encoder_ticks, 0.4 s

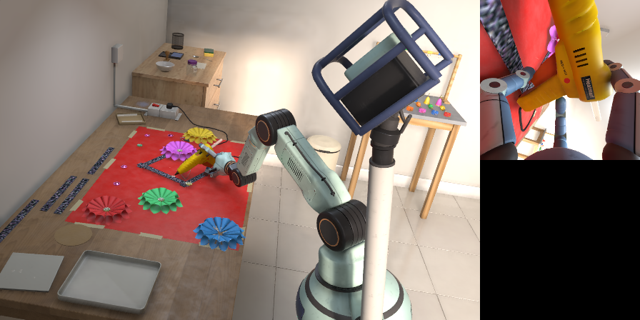R joints 52 53 93 -1 -52 27, 425 -631 822, 60 -78 -18, -13 -32 94, 80, tips 0 -52 147, 63 37 147, -16 11 132. Torso joints 158. Base. Camera 222 1124 1722, 4 -89 -45, -99 -11 13
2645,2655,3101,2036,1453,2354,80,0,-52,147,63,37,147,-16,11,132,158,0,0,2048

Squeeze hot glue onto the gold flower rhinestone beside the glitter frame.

2665,2549,3166,1988,1478,2360,64,0,-45,146,54,32,150,-13,6,129,158,0,0,2048
